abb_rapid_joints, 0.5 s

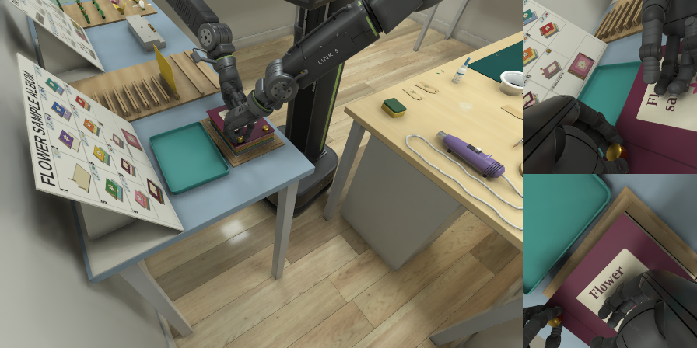R joints 83 11 -113 98 -120 29 27, 448 166 885, 22 95 -22, -5 -21 -98, 18, tips 13 24 105, 20 55 105, 5 54 105, -8 34 56, -18 33 50. L joints 108 52 -145 104 95 -12 -4, 502 231 860, 0 1 -100, -69 73 1, 10, tips 13 -28 104, 20 -51 106, 5 -50 105, -8 -34 50, -18 -33 45. Torso joints 729. Base. Camera 836 664 1368, -44 -46 -77, -73 68 1
T_ROB_R: MoveAbsJ [82.8,11.1,-113.2,97.7,-119.9,28.5,26.8], vmax, fine, tool0;
T_ROB_R: g_MoveTo 17.6;
T_ROB_R: Set_thumb [12.6,24.0,104.8];
T_ROB_R: Set_index [19.7,54.8,105.4];
T_ROB_R: Set_middle [5.2,53.6,104.7];
T_ROB_R: Set_ring [-8.4,34.0,55.9];
T_ROB_R: Set_little [-17.5,33.1,49.7];
T_ROB_L: MoveAbsJ [108.4,52.5,-144.8,104.1,94.8,-12.2,-3.8], vmax, fine, tool0;
T_ROB_L: g_MoveTo 9.6;
T_ROB_L: Set_thumb [13.1,-28.1,103.6];
T_ROB_L: Set_index [20.0,-50.9,105.7];
T_ROB_L: Set_middle [5.3,-49.6,104.8];
T_ROB_L: Set_ring [-8.1,-33.5,49.5];
T_ROB_L: Set_little [-17.8,-33.2,44.8];
Set_torso [729.0];
Set_base [0.0,0.0,0.0];

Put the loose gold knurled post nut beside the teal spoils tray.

T_ROB_R: MoveAbsJ [81.9,11.5,-113.2,97.6,-121.5,28.1,27.3], vmax, fine, tool0;
T_ROB_R: g_MoveTo 22.5;
T_ROB_R: Set_thumb [12.7,24.2,104.8];
T_ROB_R: Set_index [19.6,54.7,104.7];
T_ROB_R: Set_middle [5.4,64.6,106.3];
T_ROB_R: Set_ring [-8.4,34.0,56.0];
T_ROB_R: Set_little [-18.1,33.3,49.5];
T_ROB_L: MoveAbsJ [89.9,58.3,-119.5,115.5,34.8,-49.4,80.3], vmax, fine, tool0;
T_ROB_L: g_MoveTo 0.0;
T_ROB_L: Set_thumb [12.9,-38.0,100.6];
T_ROB_L: Set_index [18.2,-43.0,102.7];
T_ROB_L: Set_middle [5.1,-43.9,102.3];
T_ROB_L: Set_ring [-8.1,-34.5,47.9];
T_ROB_L: Set_little [-17.9,-34.2,43.2];
